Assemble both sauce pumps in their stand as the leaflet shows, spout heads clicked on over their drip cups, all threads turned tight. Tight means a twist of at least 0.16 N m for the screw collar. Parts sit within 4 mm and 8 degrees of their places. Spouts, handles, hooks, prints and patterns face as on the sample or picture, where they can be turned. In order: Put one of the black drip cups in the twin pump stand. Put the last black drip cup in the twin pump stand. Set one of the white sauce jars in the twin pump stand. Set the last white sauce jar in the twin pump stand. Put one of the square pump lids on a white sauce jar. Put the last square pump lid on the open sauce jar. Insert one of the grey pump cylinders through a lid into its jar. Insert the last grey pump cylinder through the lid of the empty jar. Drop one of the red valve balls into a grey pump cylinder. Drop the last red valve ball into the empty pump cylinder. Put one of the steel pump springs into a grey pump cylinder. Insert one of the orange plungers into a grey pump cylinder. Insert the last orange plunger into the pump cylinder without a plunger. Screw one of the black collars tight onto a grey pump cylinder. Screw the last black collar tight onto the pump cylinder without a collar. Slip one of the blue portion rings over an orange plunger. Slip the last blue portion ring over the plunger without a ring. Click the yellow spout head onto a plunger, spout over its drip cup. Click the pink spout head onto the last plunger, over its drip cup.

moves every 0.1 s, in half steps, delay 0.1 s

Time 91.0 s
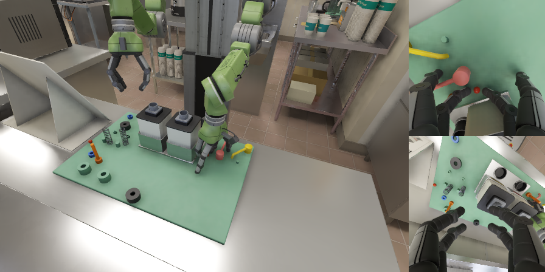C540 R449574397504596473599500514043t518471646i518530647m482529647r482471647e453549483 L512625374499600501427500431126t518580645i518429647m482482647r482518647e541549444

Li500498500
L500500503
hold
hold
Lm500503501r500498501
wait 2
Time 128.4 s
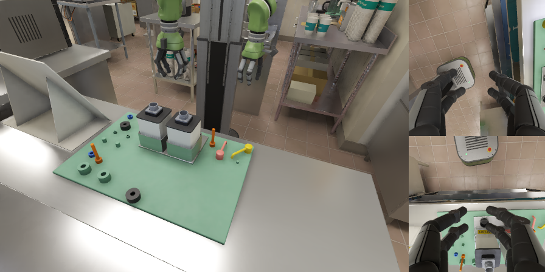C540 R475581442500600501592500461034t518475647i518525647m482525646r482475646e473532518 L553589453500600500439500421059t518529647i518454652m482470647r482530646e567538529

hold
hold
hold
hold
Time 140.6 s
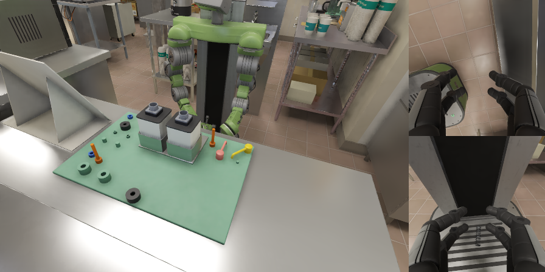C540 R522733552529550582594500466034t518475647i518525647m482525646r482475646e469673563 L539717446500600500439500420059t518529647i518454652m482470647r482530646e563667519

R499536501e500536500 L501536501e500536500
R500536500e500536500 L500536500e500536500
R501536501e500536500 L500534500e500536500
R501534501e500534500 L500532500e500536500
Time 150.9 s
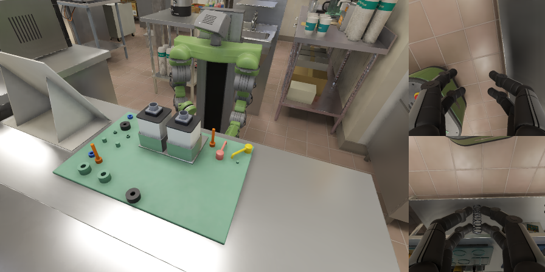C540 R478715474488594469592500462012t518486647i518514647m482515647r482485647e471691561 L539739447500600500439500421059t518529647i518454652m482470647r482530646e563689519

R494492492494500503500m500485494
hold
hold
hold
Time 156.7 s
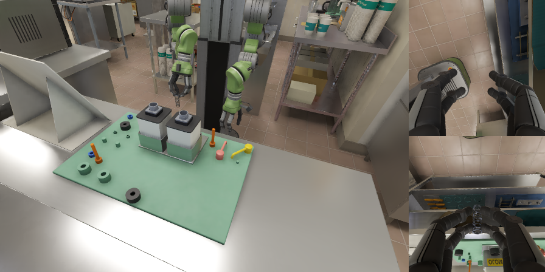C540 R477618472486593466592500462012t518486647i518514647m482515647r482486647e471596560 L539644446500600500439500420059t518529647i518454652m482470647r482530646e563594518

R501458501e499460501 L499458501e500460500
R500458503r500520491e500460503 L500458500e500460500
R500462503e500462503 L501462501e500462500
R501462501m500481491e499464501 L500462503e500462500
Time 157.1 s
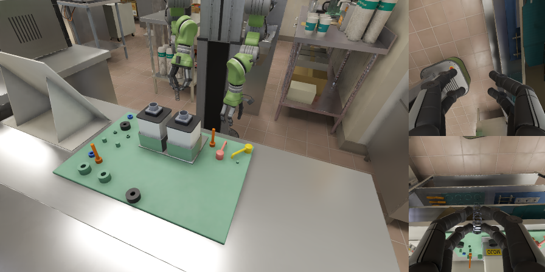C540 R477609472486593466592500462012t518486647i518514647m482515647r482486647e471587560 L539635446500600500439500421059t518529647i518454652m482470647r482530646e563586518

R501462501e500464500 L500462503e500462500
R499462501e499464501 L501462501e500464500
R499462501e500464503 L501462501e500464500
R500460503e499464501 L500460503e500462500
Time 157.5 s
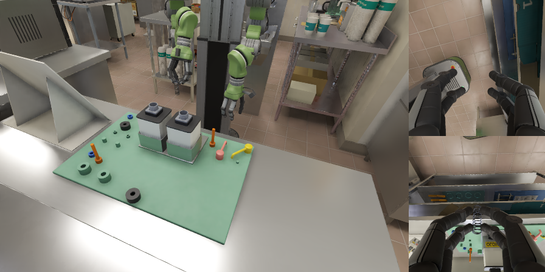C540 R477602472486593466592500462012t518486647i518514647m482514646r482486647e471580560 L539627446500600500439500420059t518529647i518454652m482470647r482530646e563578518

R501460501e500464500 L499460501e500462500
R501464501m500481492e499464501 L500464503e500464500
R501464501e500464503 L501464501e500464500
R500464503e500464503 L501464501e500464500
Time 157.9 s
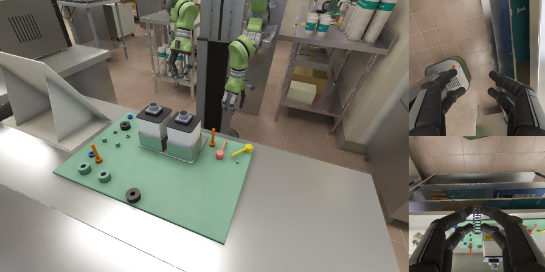C540 R477594472486593466592500462012t518486647i518514647m482514646r482486647e471572560 L539620447500600500439500421059t518529647i518454652m482470647r482530646e563570519

R500462503e499466501 L500462500e500464500
R500464503e500466500 L500464503e500464500
R501464501r500520490e500466500 L500464503e500466500
R501466501e499466501 L500466503e500466500
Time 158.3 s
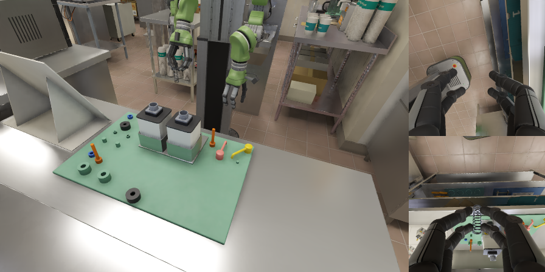C540 R477586472486593466592500462012t518486647i518514647m482514646r482486647e471564560 L539612447500600500439500421059t518529647i518454652m482470647r482530646e563563519

R500462503e499466501 L500462500e500464500
R500462503r500519491e500464500 L501462501e500464500
R499462501e500464500 L500462503e500464500
R499464501m500499500r500500501e499466501 L500464503e500466500
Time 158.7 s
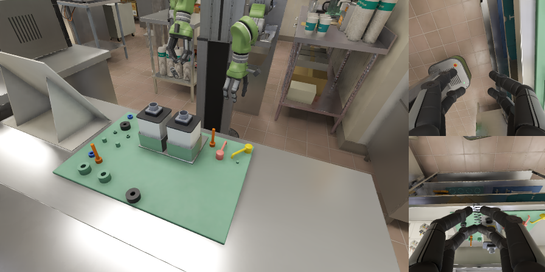C540 R477579472486593466592500462012t518486647i518514647m482506643r482495642e471557560 L539604446500600500439500420059t518529647i518454652m482470647r482530646e563555518

R501466501m500506502r500493503e499468501 L500466503e500468500
R501468501m500508503r500491504e499468501 L501468501e500468500
R500466503e499468501 L501466501e500466500
R500466503e500468503 L501466501e500466500
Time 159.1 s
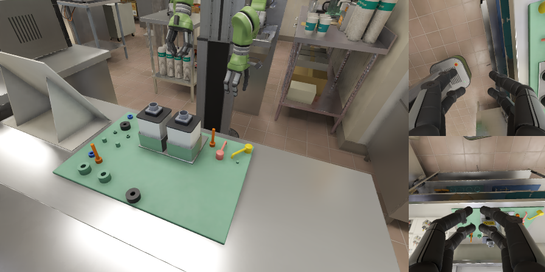C540 R477572472486593466592500462012t518486647i518514647m482513646r482487646e471550560 L539597446500600500439500421059t518529647i518454652m482470647r482530646e563548518

R501466501e499468501 L500466503e500466500
R501470501e500468503 L500470503e500468500
R500474503e500472506 L499474501e500470503
R500482503e500478506 L500482503e500476503
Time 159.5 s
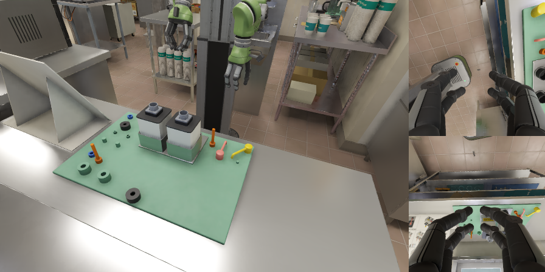C540 R477565472486593466592500462012t518486647i518514647m482514647r482486647e471543560 L539591446500600500439500421059t518529647i518454652m482470647r482530646e563541519

R500488503 L500488503
hold
hold
hold
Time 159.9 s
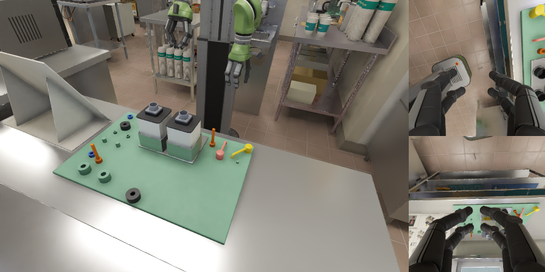C540 R477564472486593466592500462012t518486647i518514647m482514647r482486647e471541561 L539590447500600500439500421059t518529647i518454652m482470647r482530646e563539519

hold
hold
R500514503501498499500t500495500i500506500m500505500r500495500
R500534503t500489500i500511500m500511500r500489500
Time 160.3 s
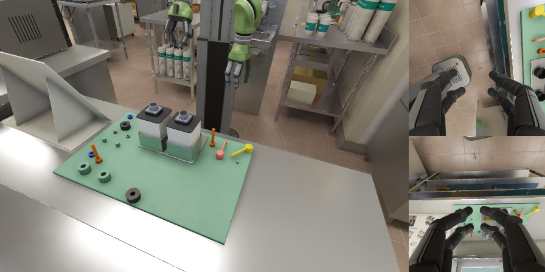C540 R477565472486593466593500462014t518485647i518515647m482515647r482485647e471542561 L539590446500600500439500421059t518529647i518454652m482470647r482530646e563539519

R499556504507496498500i500511500m500511500r500489500
R497574506510494498500i500508500
R496586504511492497500
R496592504510492496500t500499500
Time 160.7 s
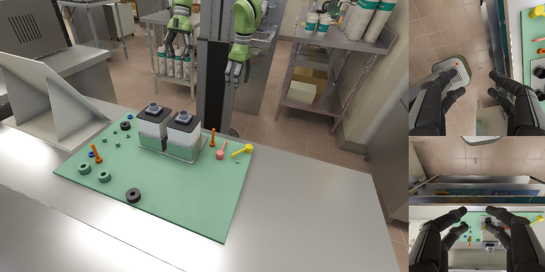C540 R477581473489595472594501466035t518475647i518525647m482525647r482475647e471547562 L539590446500600500439500421059t518529647i518454652m482470647r482530646e563539519

R497594506510492496500
R496594507511492497500
R496592507511492497500
R497592506511492497500
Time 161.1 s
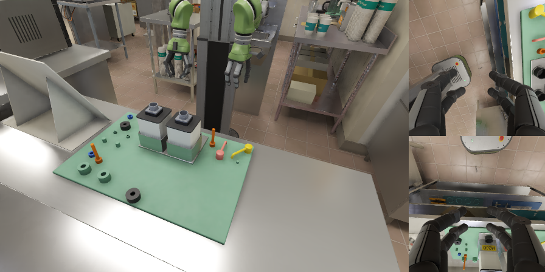C540 R476601474493598480596501472036t518474647i518526647m482526647r482474647e472552562 L539590446500600500439500421059t518529647i518454652m482470647r482530646e563539519

R497594506511492497500
R497594506510492496500
R496592507510492496500
R494592506511492497500
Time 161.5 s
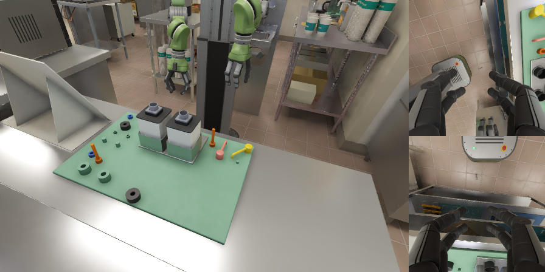C540 R475622475496599488597501478036t518474647i518526647m482526647r482474647e472556559 L539590446500600500439500421059t518529647i518454652m482470647r482530646e563539519

R496592504510492498500
R497592506508492497500
R497584506508492497500
R497574506508492497500
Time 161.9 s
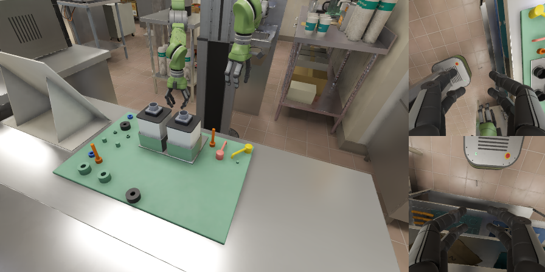C540 R474641476499600496599500483036t518474647i518526647m482526647r482474647e472559553 L539590446500600500439500421059t518529647i518454652m482470647r482530646e563539519

R497554503507494498500
R499534504
R500514503
hold
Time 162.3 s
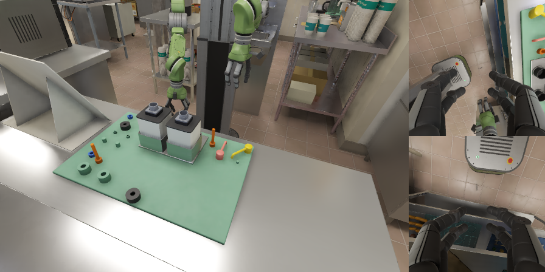C540 R474650476500600500599500486036t518474647i518526647m482526647r482474647e472560549 L539590446500600500439500421059t518529647i518454652m482470647r482530646e563539519

hold
R499498501
hold
R500502500 L500502500
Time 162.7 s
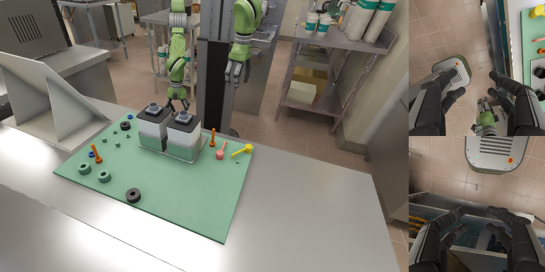C540 R474650476500600499599500486036t518474647i518526647m482526647r482474647e472560549 L539590447500600500439500421059t518529647i518454652m482470647r482530646e563539519

R501508501e500504497 L501508501e500510497
R500516503e500512497 L500516503e500518500
R500522503e500522497 L500522503e500524500
R500528503e500528497 L500526503e500528500
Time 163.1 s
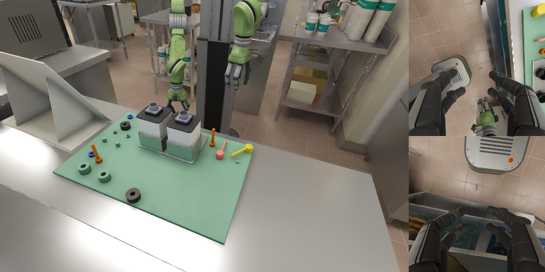C540 R474653476500600499599500486036t518474647i518526647m482526647r482474647e472563549 L539593446500600500439500421059t518529647i518454652m482470647r482530646e563543519

R500534503e500530497 L501534501e500532500
R500538500e500530494 L500538503e500534500
R500536500e500532494 L499536501e500534500
R501532501e500532497 L500532500e500532500
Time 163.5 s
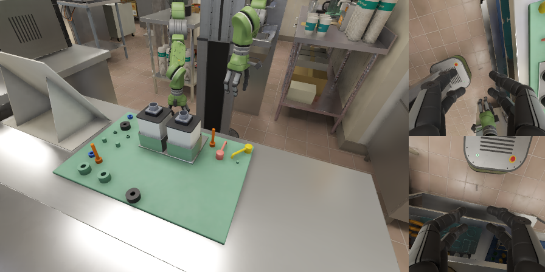C540 R474660476500600499599500486036t518474647i518526647m482526647r482474647e472568548 L539600447500600500439500420059t518529647i518454652m482470647r482530646e563548519

R500528503e500532500 L501530501e500530500
R500528503e500532500 L500528503e500530500
R500530503e500532497 L500530503e500532500
R500528500e500532497 L500528503e500532500
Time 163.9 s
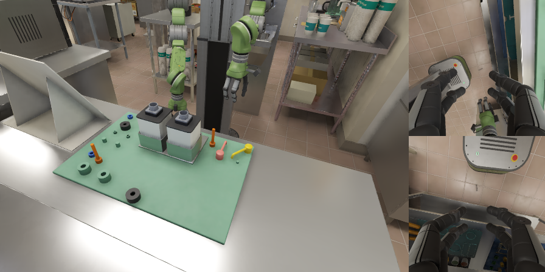C540 R474668476500600499599500486036t518474647i518526647m482526647r482474647e472576548 L539608446500600500439500421059t518529647i518454652m482470647r482530646e563556519

R500528500e500532497 L501530501e500532500
R500532500e500532497 L501532501e500532500
R500534503e500532497 L501532501e500532500
R500530503e500532500 L500530503e500530500
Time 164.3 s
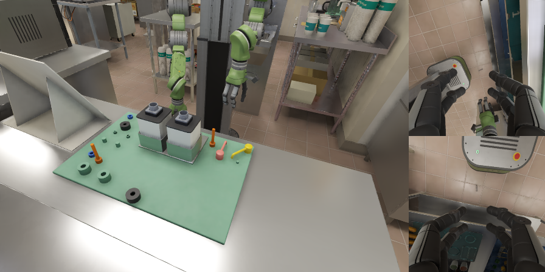C540 R474674476500600499599500486036t518474647i518526647m482526647r482474647e472581548 L539614446500600500439500421059t518529647i518454652m482470647r482530646e563562519

R500528503e500532500 L499528501e499530499
R500528500e499532499 L499528501e499530499
R500532500e500532497 L500530503e500532500
R500530500e500532497 L500532503e500532500
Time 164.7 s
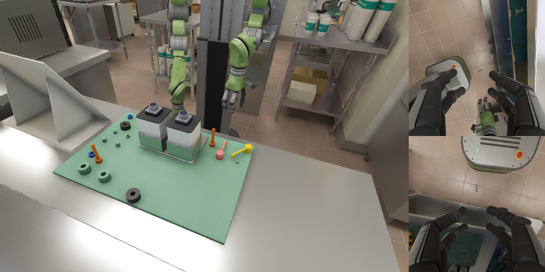C540 R474681476500600499599500486036t518474647i518526647m482526647r482474647e472589548 L539621447500600500439500421059t518529647i518454652m482470647r482530646e563570519

R501530501e500532500 L501530501e500532500
R500530503e500532500 L501530501e499532499
R500530503e500532500 L501530501e500532500
R500530500e500532497 L499530501e500532500
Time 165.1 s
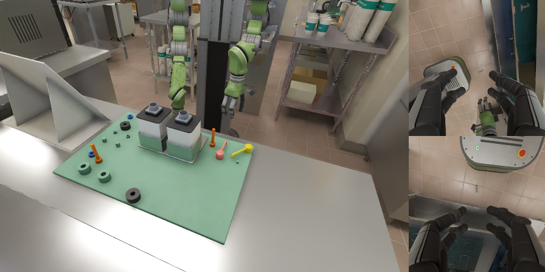C540 R474688476500600499599500486036t518474647i518526647m482526647r482474647e472596548 L539628446500600500439500421059t518529647i518454652m482470647r482530646e563577519

R500530500e500532497 L499530501e500532500
R500530500e500532497 L500530503e500532500
R500530503e500532500 L501530501e500532500
R500530503e500532500 L501530501e500532500
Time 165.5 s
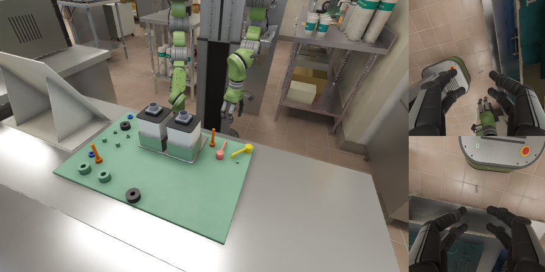C540 R474695476500600499599500486036t518474647i518526647m482526647r482474647e472603548 L539635447500600500439500421059t518529647i518454652m482470647r482530646e563583519

R501532501e500532497 L501532501e500532500
R500532500e500532497 L500532503e500532500
R499532501e500532497 L499532501e500532500
R499528501e500532500 L499526501e499530499
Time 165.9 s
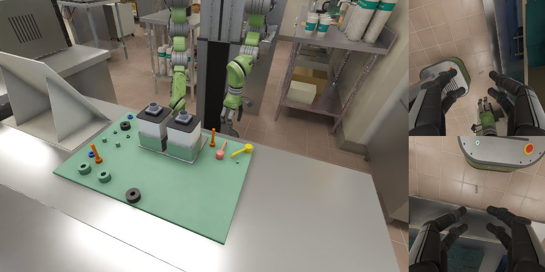C540 R474702476500600499599500486036t518474647i518526647m482526647r482474647e472610548 L539642447500600500439500421059t518529647i518454652m482470647r482530646e563590519

R501526501e500532500 L501526501e500530500
R501528501e500532500 L501530501e500530500
R501532501e500532497 L501532501e500532500
R500532500e500530497 L499530501e500532500
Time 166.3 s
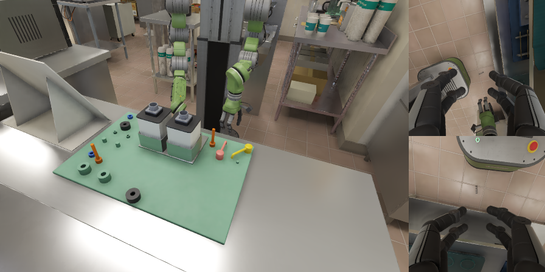C540 R474708476500600499599500486036t518474647i518526647m482526647r482474647e472616548 L539648447500600500439500421059t518529647i518454652m482470647r482530646e563597519

R500530500e500530497 L499530501e500532500
R499530501e499530499 L499530501e500530500
R500526503e500530500 L501526501e500528500
R500526503e500530500 L501526501e500528500
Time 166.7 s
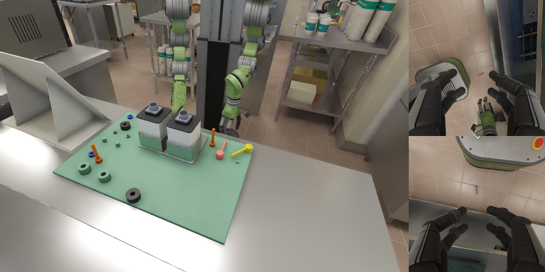C540 R474715476500600499599500486036t518474647i518526647m482526647r482474647e472623548 L539655447500600500439500421059t518529647i518454652m482470647r482530646e563603519

R500528500e500530497 L501528501e500530500
R500530500e500530497 L500530503e500530500
R500528500e500530497 L499528501e500530500
R501528501e500530500 L500528500e500530500
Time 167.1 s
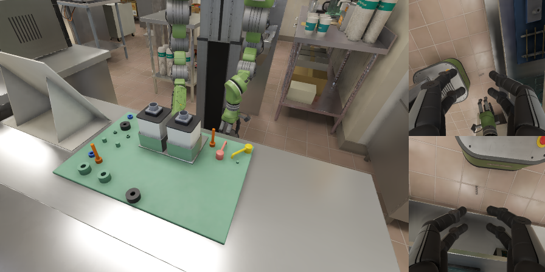C540 R474721476500600499599500486036t518474647i518526647m482526647r482474647e472629548 L539661447500600500439500421059t518529647i518454652m482470647r482530646e563610519

R500528503e500530500 L501528501e500530500
R500528503e500530500 L501528501e500528500
R500530500e500530497 L500530503e500530500
R500528500e500530497 L499528501e500532497
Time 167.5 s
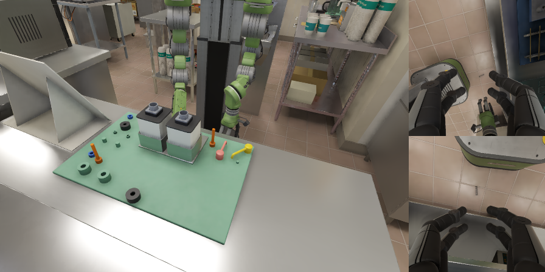C540 R474727476500600499599500486036t518474647i518526647m482526647r482474647e472635548 L539667447500600500439500421059t518529647i518454652m482470647r482530646e563616519

R500528500e500530497 L500528500e500530500
R499528501e500530500 L500526500e500528500
R500528500e500530500 L500528503e500528500
R501530501e500530497 L500530503e500530500
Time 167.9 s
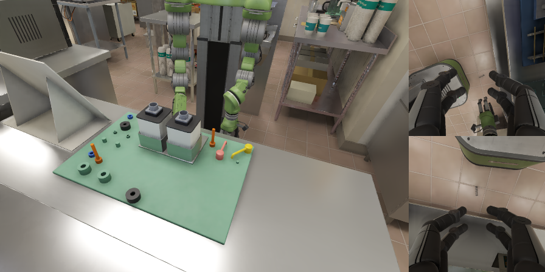C540 R474734476500600499599500486036t518474647i518526647m482526647r482474647e472642548 L539673447500600500439500420059t518529647i518454652m482470647r482530646e563622519

R501530501e500530497 L501530501e500530500
R500528503e500530500 L500528500e500530500
R499526501e500530500 L500526500e500528500
R500526500e499530499 L500526503e500528500
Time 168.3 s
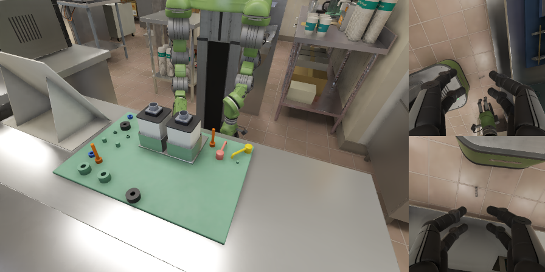C540 R474740476500600499599500486036t518474647i518526647m482526647r482474647e472648548 L539680446500600500439500421059t518529647i518454652m482470647r482530646e563628519

R500528500e500530497 L500528503e500530500
R500528500e500530497 L500530500e500530500
R500528500e499530499 L500528500e500530500
R500526500e500530500 L501526501e500530500
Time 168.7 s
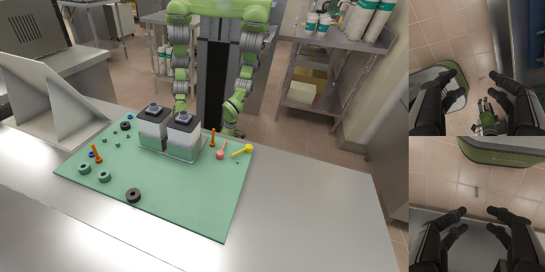C540 R474746476500600499599500486036t518474647i518526647m482526647r482474647e472654548 L539686446500600500439500421059t518529647i518454652m482470647r482530646e563635519

R500524503e500530503 L500522503e500528497
R500516503e500528503 L499516501e500524497
R500510500e500518503 L500508500e500514497
Re500506497
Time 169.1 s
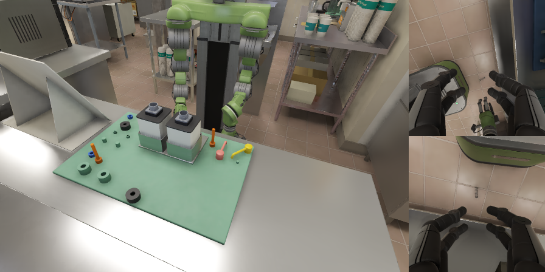C540 R474750476500600499599500486036t518474647i518526647m482526647r482474647e472660549 L539690446500600500439500421059t518529647i518454652m482470647r482530646e563640519

R501500501501500499500e500500497 L501500501e500500500
Re500500497
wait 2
L499500501
R500506500e500504500 L499506501e499506499
